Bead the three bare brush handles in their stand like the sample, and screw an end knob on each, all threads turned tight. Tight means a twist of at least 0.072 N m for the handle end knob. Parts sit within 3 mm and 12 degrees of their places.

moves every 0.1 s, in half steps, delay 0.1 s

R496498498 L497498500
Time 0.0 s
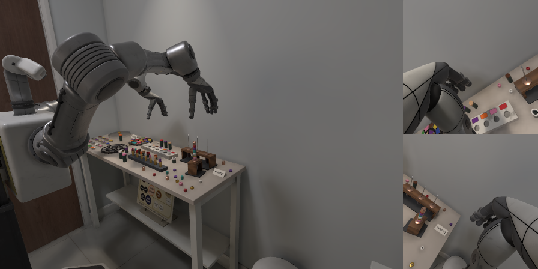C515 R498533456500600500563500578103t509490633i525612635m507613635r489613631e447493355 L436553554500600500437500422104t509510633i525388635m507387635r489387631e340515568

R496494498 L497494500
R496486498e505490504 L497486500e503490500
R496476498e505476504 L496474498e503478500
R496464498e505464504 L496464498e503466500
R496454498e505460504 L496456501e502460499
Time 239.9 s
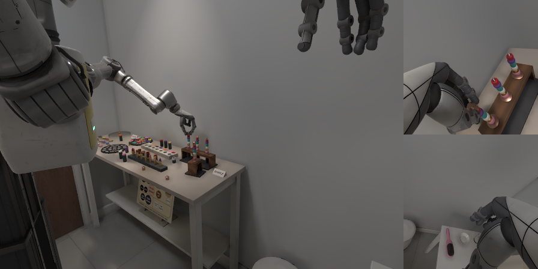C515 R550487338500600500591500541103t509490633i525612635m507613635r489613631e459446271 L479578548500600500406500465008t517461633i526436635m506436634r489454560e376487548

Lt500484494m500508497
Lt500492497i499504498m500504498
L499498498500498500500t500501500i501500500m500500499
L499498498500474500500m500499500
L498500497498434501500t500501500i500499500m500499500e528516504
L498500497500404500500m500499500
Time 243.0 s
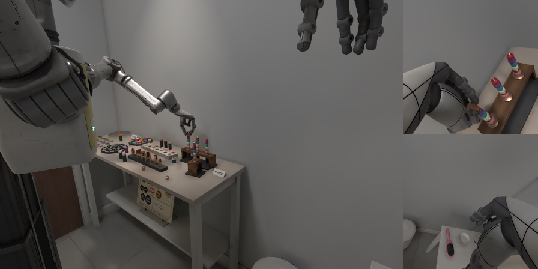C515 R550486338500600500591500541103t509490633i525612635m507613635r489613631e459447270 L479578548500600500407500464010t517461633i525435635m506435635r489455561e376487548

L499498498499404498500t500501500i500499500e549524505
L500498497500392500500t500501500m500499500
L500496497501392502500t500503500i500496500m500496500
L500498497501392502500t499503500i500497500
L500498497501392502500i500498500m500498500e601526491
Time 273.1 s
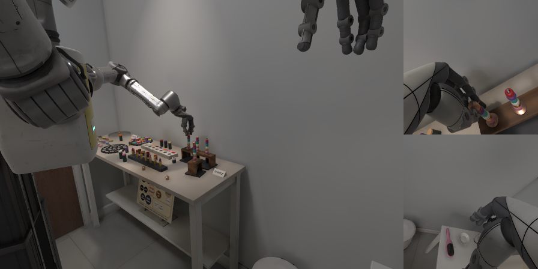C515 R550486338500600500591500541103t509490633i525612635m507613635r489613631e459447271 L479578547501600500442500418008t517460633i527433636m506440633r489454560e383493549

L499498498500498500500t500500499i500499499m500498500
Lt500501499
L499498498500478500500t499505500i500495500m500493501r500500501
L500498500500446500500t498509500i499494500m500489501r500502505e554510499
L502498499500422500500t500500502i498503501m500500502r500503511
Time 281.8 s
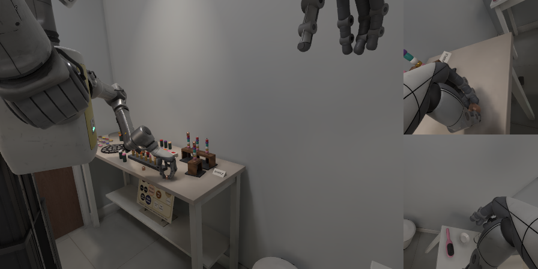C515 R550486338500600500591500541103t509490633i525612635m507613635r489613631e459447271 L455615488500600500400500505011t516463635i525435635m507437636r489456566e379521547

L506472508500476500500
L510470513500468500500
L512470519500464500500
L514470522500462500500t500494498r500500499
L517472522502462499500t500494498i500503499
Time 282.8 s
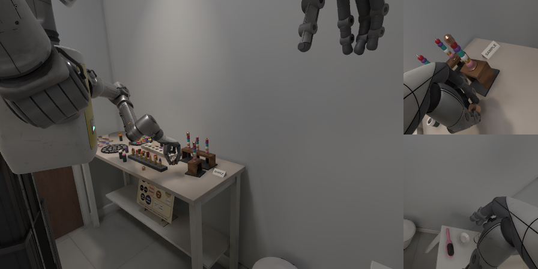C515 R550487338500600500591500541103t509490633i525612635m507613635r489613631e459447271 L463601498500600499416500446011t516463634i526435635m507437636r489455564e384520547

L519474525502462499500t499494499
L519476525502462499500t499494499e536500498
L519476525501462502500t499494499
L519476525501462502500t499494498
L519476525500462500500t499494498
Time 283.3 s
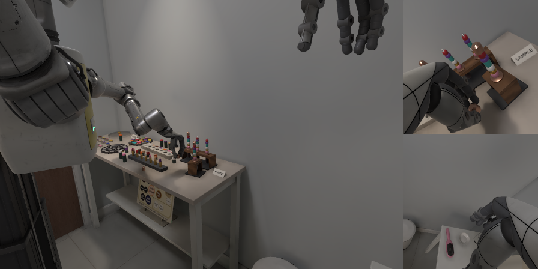C515 R550487338500600500591500541103t509490633i525612635m507613635r489613631e459447271 L468594505500600499440500420011t516463635i526435635m507437636r489454564e392520547

L519476525500462500500t499494498r500500499
L519476525503462500500t499494498
L519476525503462500500t499494498
L519478525500462500500t499494498e536494495
L518476527500462500500t499494499
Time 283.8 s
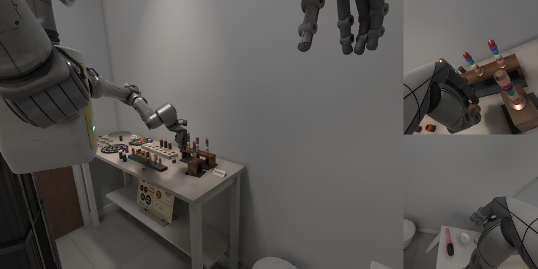C515 R550487338500600500591500541103t509490633i525612635m507613635r489613631e459447271 L474589512500600500471500404011t516463634i526435635m507437636r489454563e400521546

L518476527501462502500t499494499
L519478525501462502500t499494499
L519478525500462500500t499494498e538484494
L521478527500462500500t499494498e540462497
L519478528500462500500t499494498e542452496
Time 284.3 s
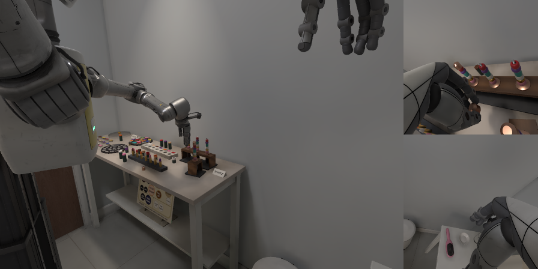C515 R550487338500600500591500541103t509490633i525612635m507613635r489613631e459447271 L479583519500600499507499400011t516463634i526435635m507437636r489454563e409519544

L519478528500462500500t499494498e545446493
L519478528502462499500t499494498e542444493
L519478528501462502500t499494498i499503499e543444490
L519480528501464502500t499494499m500504498e539454488
L522480529500464500500t499494499e537462486
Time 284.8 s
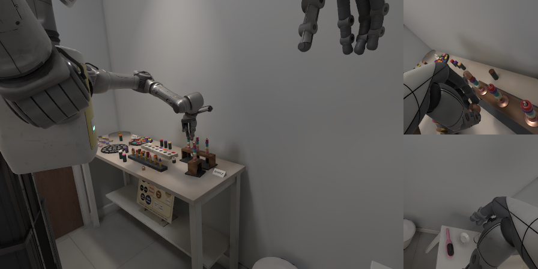C515 R550487338500600500591500541103t509490633i525612635m507613635r489613631e459447270 L485578526500600500541500409011t516463634i526435635m507437636r489454563e420505543

L521480531500464500500t499494498e535462486
L528482539500476500500t499493498e527476489
L531486544t499494499m500503499e520490493
L520492530500498500500t499494499
Lt499493499
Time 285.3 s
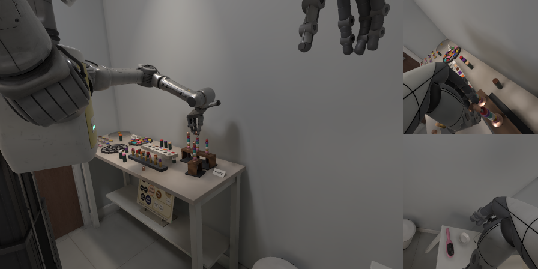C515 R550487338500600500591500541103t509490633i525612635m507613635r489613631e459446270 L493574536500600499559500419011t516464635i525435635m507438636r489454563e427497540

Lt499493498
Lt499493498
Lt499495498i500502500m500503499r500500501
Lt499495499r500501501
Re507514502 L496502501t499495499
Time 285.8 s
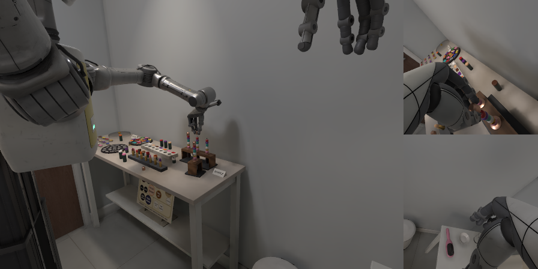C515 R550487338500600500591500541103t509490633i525612635m507613635r489613631e459446270 L493574536500600500559500420011t516463635i526435635m507437636r489455564e427497540

L496508501t499495499r500501501
L494510499t499495498i499502499
L497510500t499495498
L497512500t499495498
L497510500t499495499
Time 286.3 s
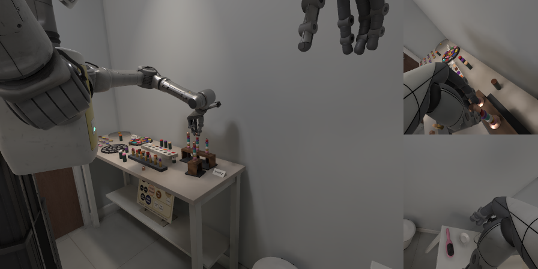C515 R550487338500600500591500541103t509490633i525612635m507613635r489613631e459447271 L493576536500600500559500420011t516464634i525435635m507437636r489456565e427499540

L497508500t499495499
Lt499495499
Lt499494499m500502499
Lt499494498
Lt499493498m500503499
L498500501502524499500t499493498i500503499r500499499
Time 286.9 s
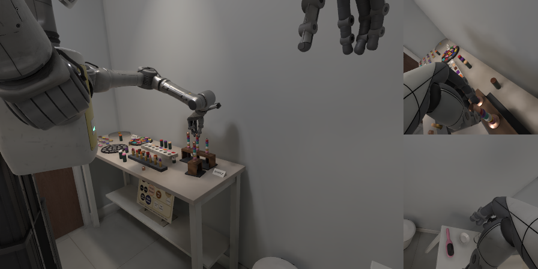C515 R550487338500600500591500541103t509490633i525612635m507613635r489613631e459447271 L493577536500600500559500420011t516463635i525435635m507437636r489456565e427500540

L497500502502566499500t499494498
L494502502500596500500t499494498e438482527
L493500500499606498500t499494498
L496500501499608498500t499493498
L496500501499608498500t499493499e413478521
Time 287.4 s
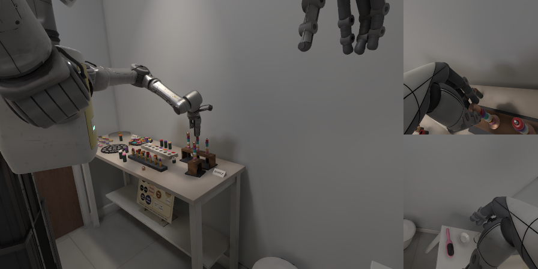C515 R550487338500600500591500541103t509490633i525612635m507613635r489613631e459446270 L492578537500600500494500400011t516463634i526436635m507438635r489455564e416497544

L497500502499610498500t499493499
L496500501499610498500t499493498m500502499
L496500501500610497500t499493498
L496500501500608497500t499493498e441472502
L497498502499586498500t498494498
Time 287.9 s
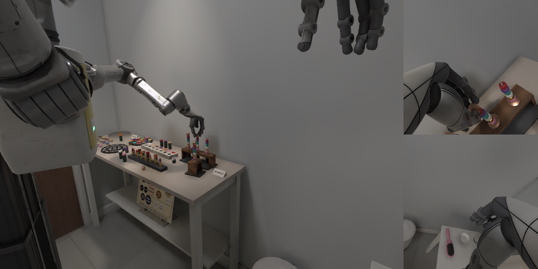C515 R550486338500600500591500541103t509490633i525612635m507613635r489613631e459447270 L492578537499600501413500450010t516463635i526436635m507438635r489455564e394491548

L498498501498542497500t498494498
Lt498494498
L497498500499502498500t498494498
Lt499495499i499502500
Lt499495499r500500501
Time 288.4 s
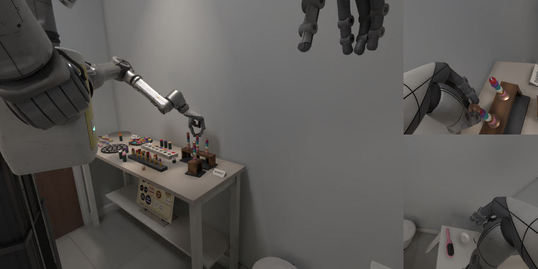C515 R550487338500600500591500541103t509490633i525612635m507613635r489613631e459447271 L492578537501600500403500477011t516463634i526435635m507438635r489455564e389488548

Lt499497500i500501500m500501500
L497500500500498500500t500500499i500500499m500501500r500500499
Lt500500499m500499500r500500499
L499500498500498500500t500501500i500499500
L499498498500474500500t500501500i500499500m500498500
L499498498500434500500t500501500i500498500m500498500
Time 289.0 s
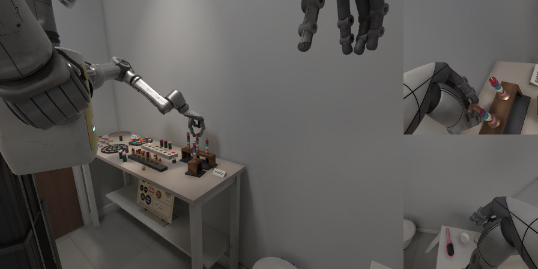C515 R550487338500600500591500541103t509490633i525612635m507613635r489613631e459447271 L492578537501600500403500476013t516465634i526434635m507437635r489455564e389488548

L499498498500404500500t499504500i500495500m500495500r500500501e552526498
L500498497500394500500m500494500r500501504
L502498496501394502500m500495500r500501505
L502500496501394502500r500501505e598524483
L500498497501394502500r500501504
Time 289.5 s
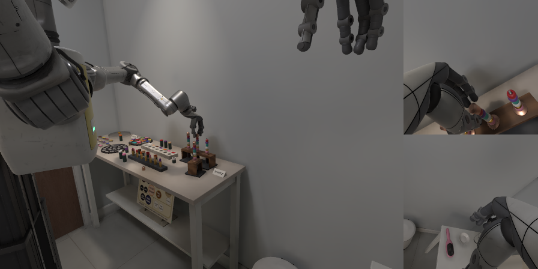C515 R550487338500600500591500541103t509490633i525612635m507613635r489613631e459447271 L492578537501600499450499414023t515469635i526429635m507431635r489456567e401494548

L499498498502392503500
L499498498502392503500t501495500i500502501m500504500e594518468
L500498497500394503500t501494500i500504501m500505500
L500498497500418503500i500505500m500505500
L498498497500460503500t500498499i500502499m500501499
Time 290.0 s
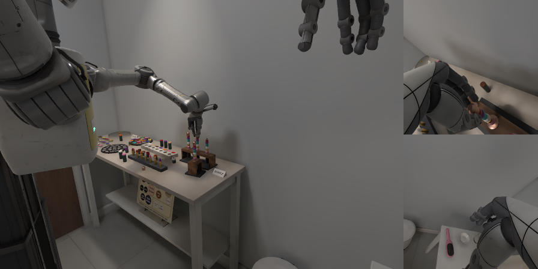C515 R550487338500600500591500541103t509490633i525612635m507613635r489613631e459447271 L493578537502600500543499410018t516466635i526431636m507433636r490457571e424499541

L497498500501490502500t501493498i499504499m500504499r500500499
Lt501488496i499506498m500506497r500500497
L496498501500524500500t501489497
L497498500500566500500t500491498i499504499m499504498r500500497
L496498501500596500500t500490497i499504499m499505498r500500497e441478525
